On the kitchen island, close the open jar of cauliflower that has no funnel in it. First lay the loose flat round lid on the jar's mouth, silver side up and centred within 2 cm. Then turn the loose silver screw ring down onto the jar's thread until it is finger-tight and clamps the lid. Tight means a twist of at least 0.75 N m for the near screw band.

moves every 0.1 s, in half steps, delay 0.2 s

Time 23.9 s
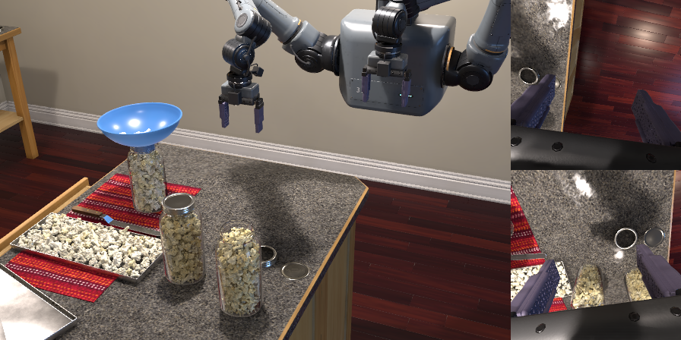C528 R485690672500600500592500460094e480604746 L582668659500600500592500460094e662584668

hold
B500500497
B501501489
B502501477
B504502465
B505502455
B506502447
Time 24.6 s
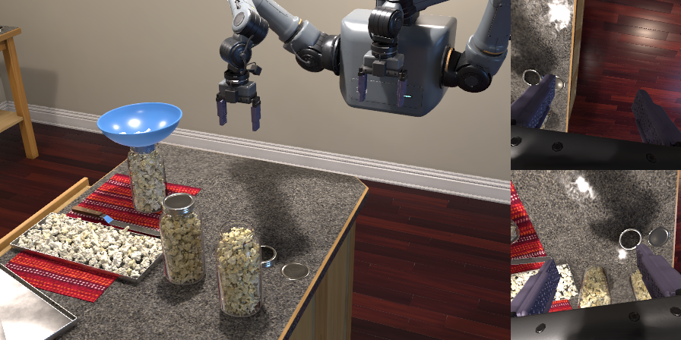C528 R482690677500600500589500455094e480604750 L579668659500600500590500456094e660584666

B506503439
B507503432
B507503427
B508504424
B508504423
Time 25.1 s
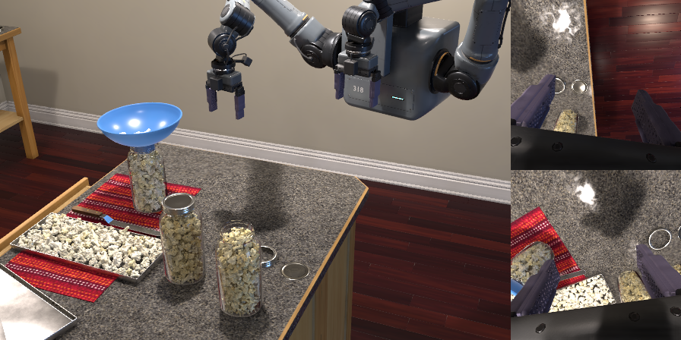C528 R472690702500600500577500436094e486604772 L561668662500600500577500437094e643584652

B508503424
B508503426
B507503430
B506503436
B506503443
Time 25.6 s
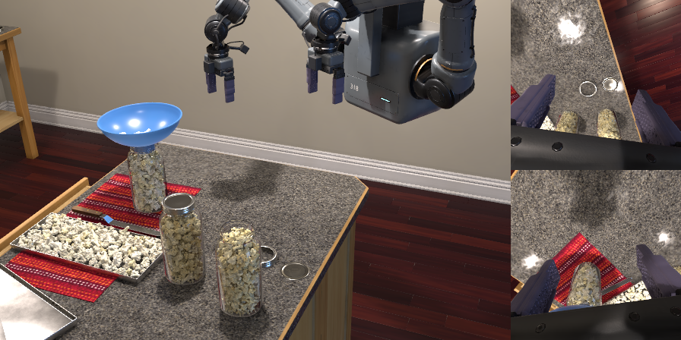C528 R467690736500600500556500417094e500604800 L541668673500600500556500417094e617584639

B505503451
B504502461
B503501472
B502501483
hold
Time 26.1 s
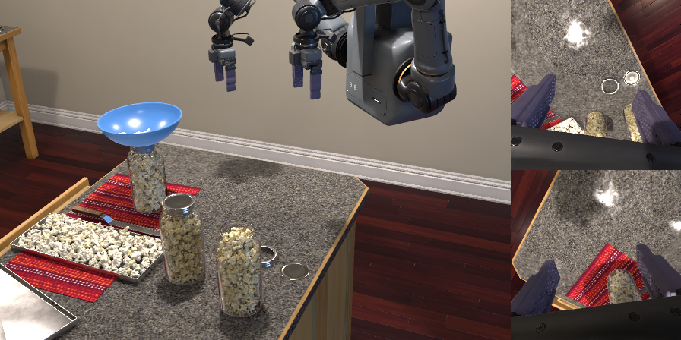C528 R470690760500600500538500408094e517604817 L530668683500600500538500408094e594584635

hold
hold
hold
L500506496500498500500
L495530468500484500500e479520464
L491558439500470500500e470534444
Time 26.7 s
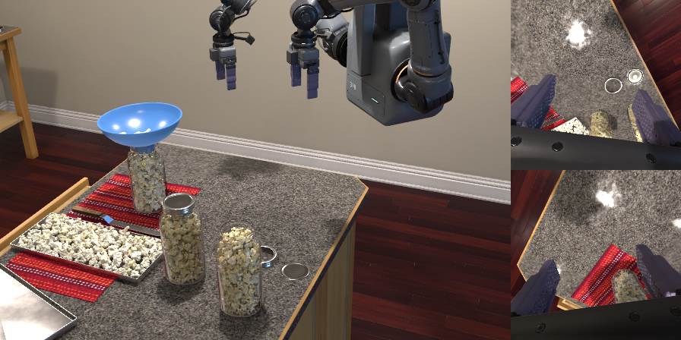C528 R470690761500600500537500407094e518604818 L530668683500600500537500407094e593584634

L489570427500464500500
L489572427500462500500e476540444
L488572425500462500500e474548439
L488572425500464500500e478546445
L489570427499464502500
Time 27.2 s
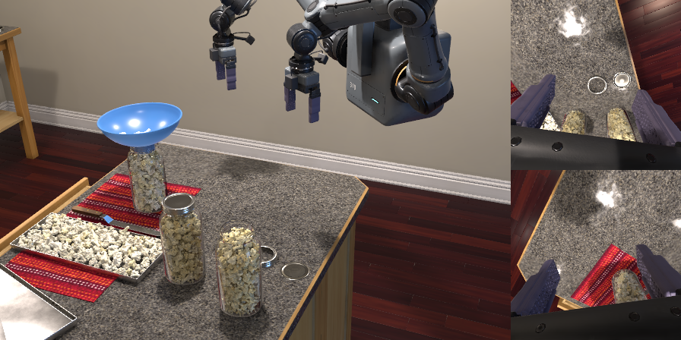C528 R470690761500600500537500407094e518604818 L527683668500600500560500420094e587592622

L489570426497462501500
L489572426500462500500e488550453
L487572427500464500500e485566443
L487570427499464502500e488576440
L489570427499462502500e494572449
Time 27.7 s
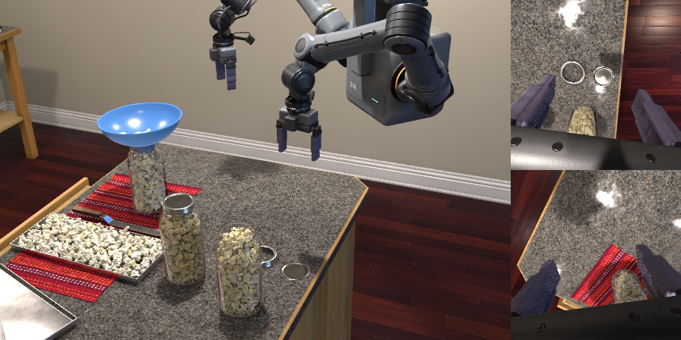C528 R470690761500600500537500407094e518604818 L524703648500600500584500446094e582605607

L490574430498462499500e493574455
L490576436498464499500e494568464
L491580445499464502500e495568468
L492582454499462502500e493568472
L495588468500462500500
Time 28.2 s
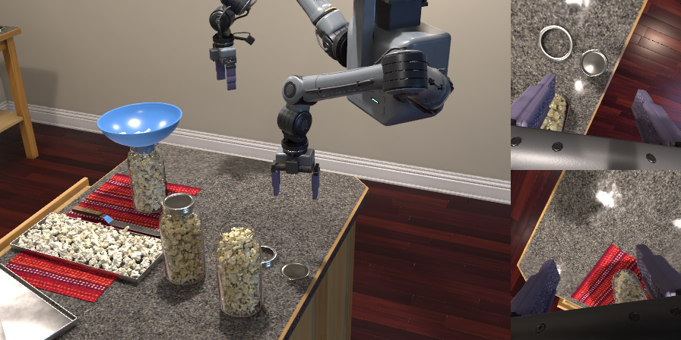C528 R470690761500600500537500407094e518604818 L521723628501600500598499479094e580625594

L495592479499464502500e484568485
L497596490499464502500e483574487
L500600496500462500500
L498602499499462502500
L499596502499466502500e483572500
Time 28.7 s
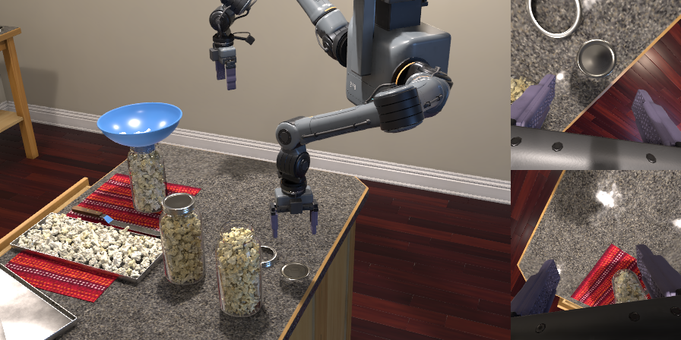C528 R470690761500600500537500407094e518604818 L519748620500600500599500515094e576644589

L501558503500480500500e498552495
L500518500
hold
hold
hold
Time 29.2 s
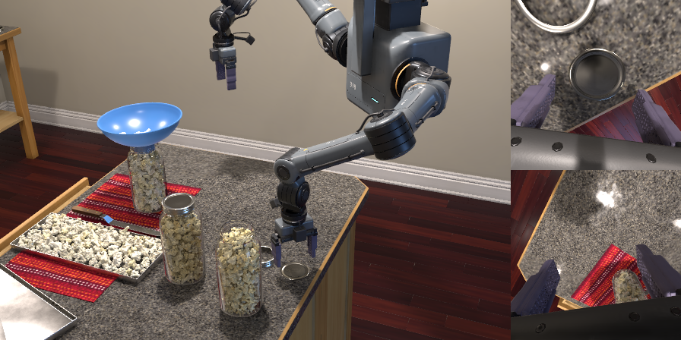C528 R470690761500600500537500407094e518604818 L519767620500600500593500538094e573658588

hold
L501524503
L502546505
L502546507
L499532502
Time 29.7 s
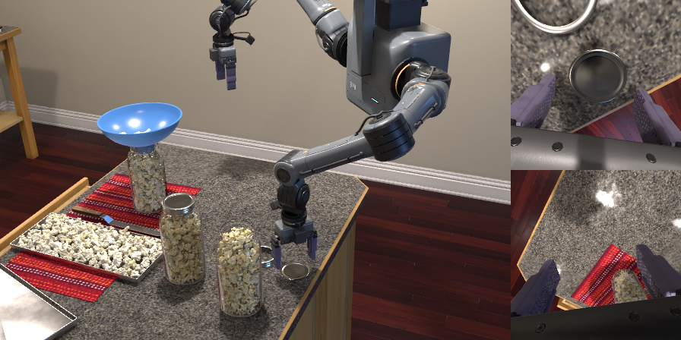C528 R470690761500600500537500407094e518604818 L519772621500600500593500537094e571661589

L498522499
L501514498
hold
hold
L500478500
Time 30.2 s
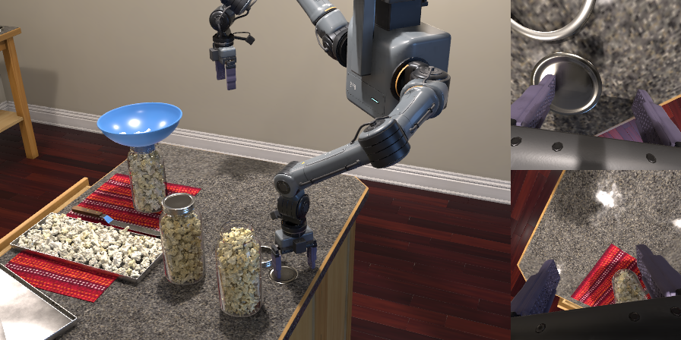C528 R470690761500600500537500407094e518604818 L519777621500600500593500537094e570664590

L494454498
L467454485
L446470480
L458484486
hold
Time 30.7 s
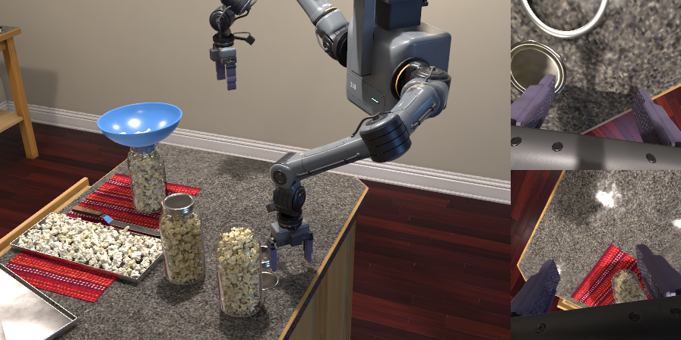C528 R470690761500600500537500407094e518604818 L515769619500600500593500537094e570660589

hold
hold
L491504495500514500500
L484506492500528500500
L482506491500532500500
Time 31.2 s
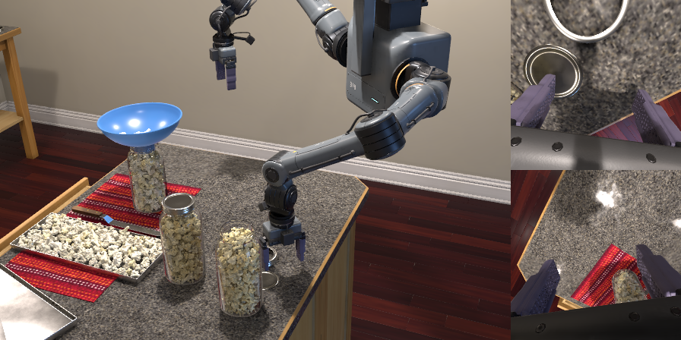C528 R470690761500600500537500407094e518604818 L511768618500600500594500533094e567660591

L484506492500532500500
L484506492499532502500
L482506491499532502500
L482506491500532500500e482494513
L481506493500532500500e482494513
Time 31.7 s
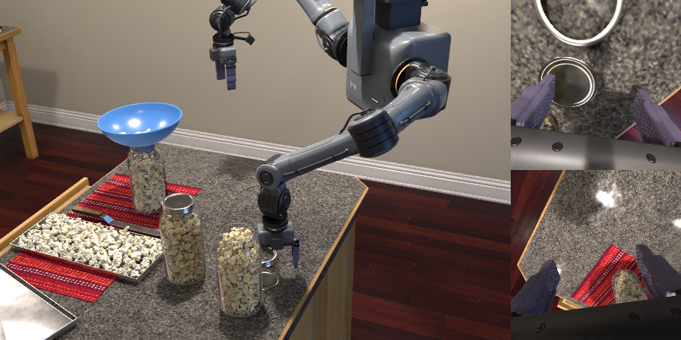C528 R470690761500600500537500407094e518604818 L506770615500600500600500503094e563659594

L483506494500532500500e482496515
L484506492500532500500
L482506491500532500500
L484508492500532500500
L483508494500532500500e478488519
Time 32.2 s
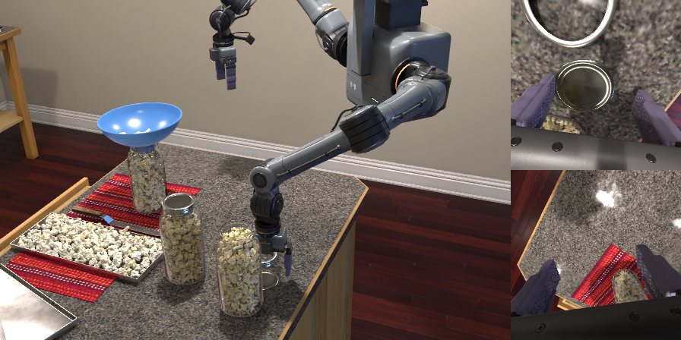C528 R470690761500600500537500407094e518604818 L501772613500600500596500472094e559658598

L483508494500530500500e467464532
L489514494500518500500e472472528
L497522497
L503520499500500500500
L500512500
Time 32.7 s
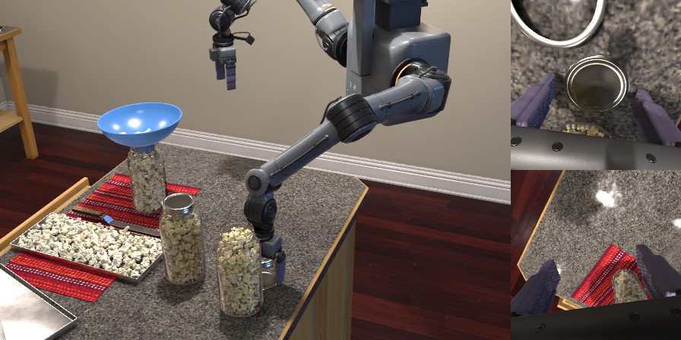C528 R470690761500600500537500407094e518604818 L498776612501600500588500453094e552655604

L500508500
hold
hold
L500504500
L500506500
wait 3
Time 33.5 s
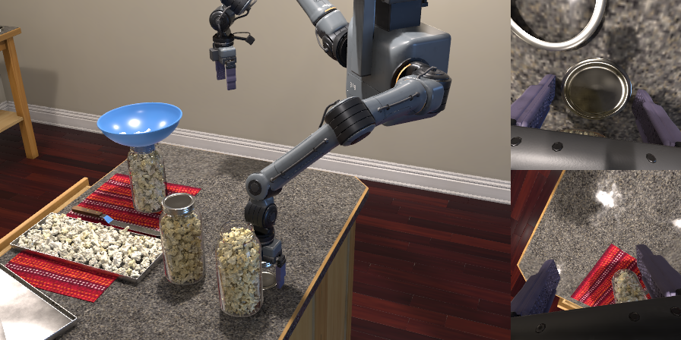C528 R470690761500600500537500407094e518604818 L497777612500600500588500453094e552656604

L500504500500500500493
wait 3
L502504501500500500493
L502504501500500500493
L500504500500500500493
hold
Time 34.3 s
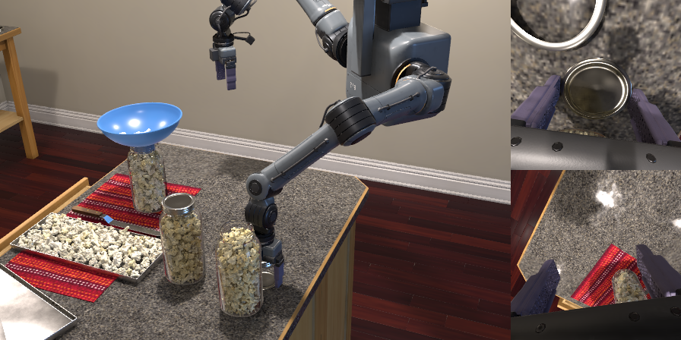C528 R470690761500600500537500407094e518604818 L498777611500600500588500453081e552656604

L499500502
L501476503500498500493
L506448507500494500504
L517430513500484500500e533462476
L530426524501472498500e544468467
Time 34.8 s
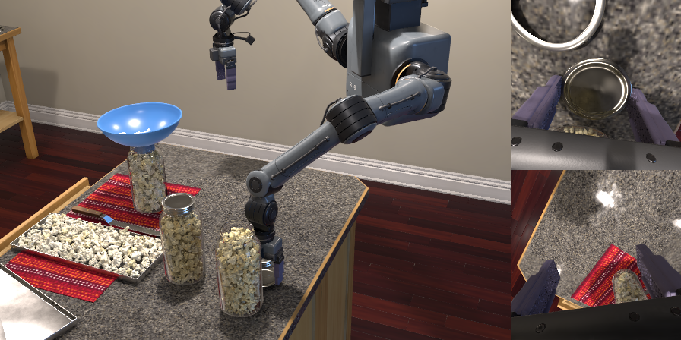C528 R470690761500600500537500407094e518604818 L498772612500600500589500455080e554652602

L536426530501466498500e542466473
L536424530500464500500e539460481
L536424530500466500500e539464482
L536426530501466498500e540482479
L535426532501464498500e539484481
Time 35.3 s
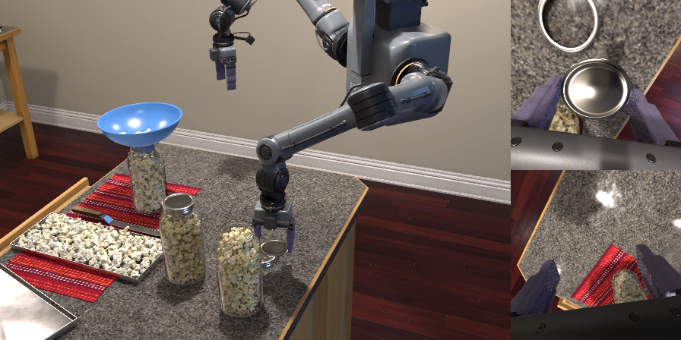C528 R470690761500600500537500407094e518604818 L507751620499600500599501484080e566642595

L535426532501464498500
L536424530501466498500
L536424530501466498500e530460499
L532428529500466500500e526456504
L526432527500466500500
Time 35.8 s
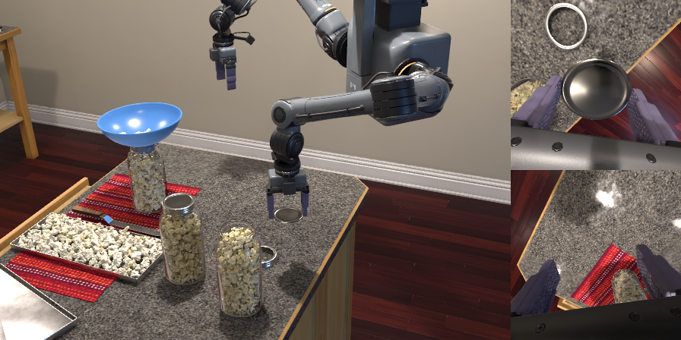C528 R470690761500600500537500407094e518604818 L516732627500600500599500514080e574637592

L516438519501464498500
L503444510501464498500e511466511
L485452499501466498500e504460518
L472462489500466500500e495470519
L456472481500466500500e484486515
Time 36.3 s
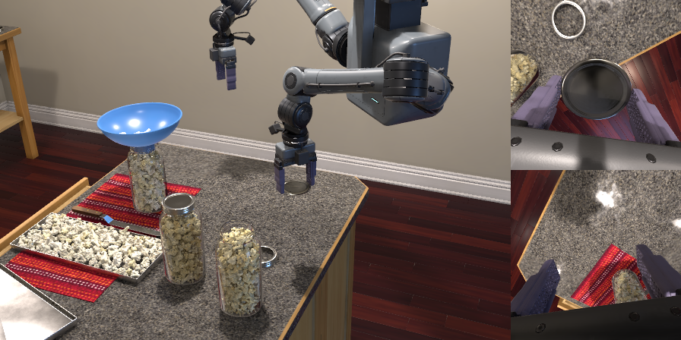C528 R470690761500600500537500407094e518604818 L520714632500600500587500549080e580625594

L444478473500466500500e473494515
L432486464500466500500e463498520
L426492457500466500500e457494529
L423492456500466500500e453494534
L427492460499468502500
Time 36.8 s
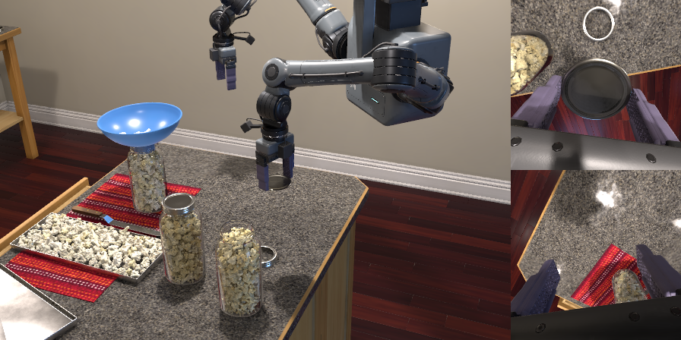C528 R470690761500600500537500407094e518604818 L506709625501600500569499572080e574623598

L456496475499480502500
hold
L500500500
hold
hold
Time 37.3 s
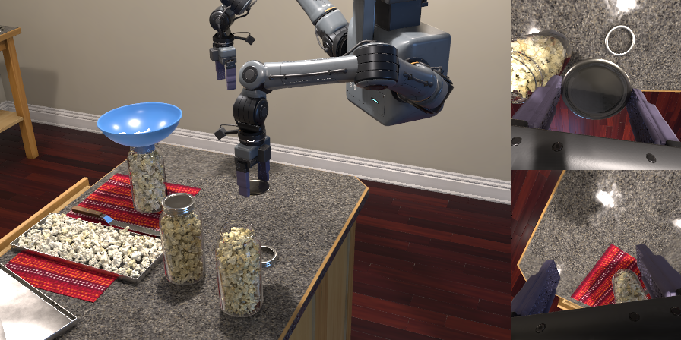C528 R470690761500600500537500407094e518604818 L494707618500600500554500584080e565623604

hold
L490504464
L477508430
L472510415
L471510417
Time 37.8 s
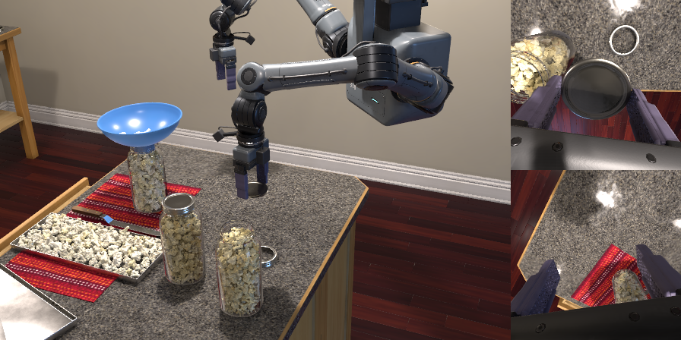C528 R470690761500600500537500407094e518604818 L492708613500600501554500584080e565623604

L473512417
L474512422
L481524437
L486536458
L493536480
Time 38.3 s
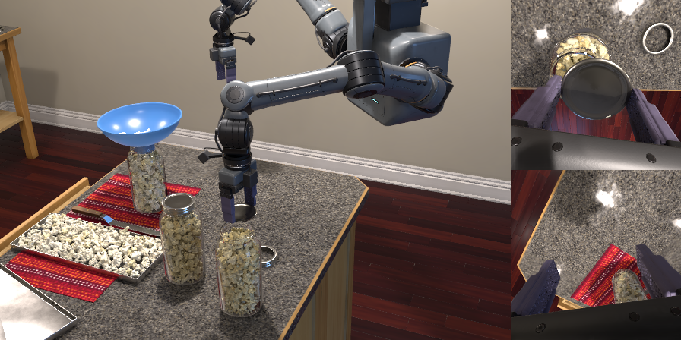C528 R470690761500600500537500407094e518604818 L484712590500600501554499584080e556630608

L498526493
L501516498
L500512500
hold
hold
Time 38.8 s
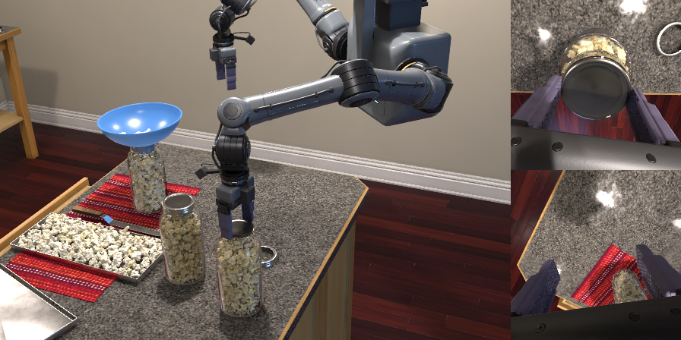C528 R470690761500600500537500407094e518604818 L483718587500600500555500584080e555634608

L501500503
L501500503500500500514
hold
hold
hold
hold
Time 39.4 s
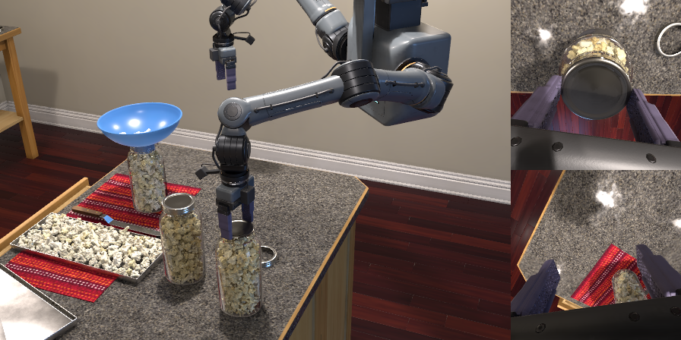C528 R470690761500600500537500407094e518604818 L483718587500600500554500584080e555634607

L500498500
L500494500
L504472501
L510452508500496500500
L528458521500482500500
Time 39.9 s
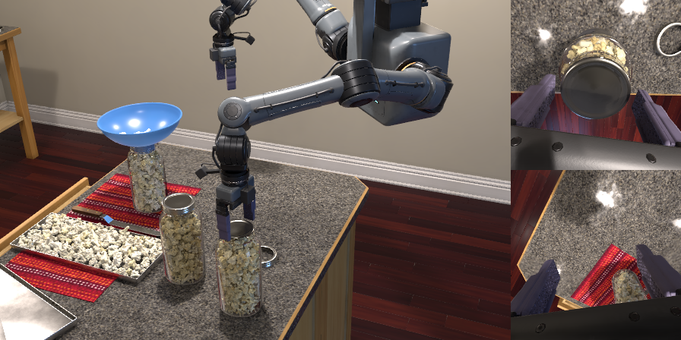C528 R470690761500600500537500407094e518604818 L483717587500600500554500584094e555632608

L547474535501470498500
L559484541501464498500
L560486546500464500500e563482464
L560486546500464500500e560480471
L560486546500462500500e557478479
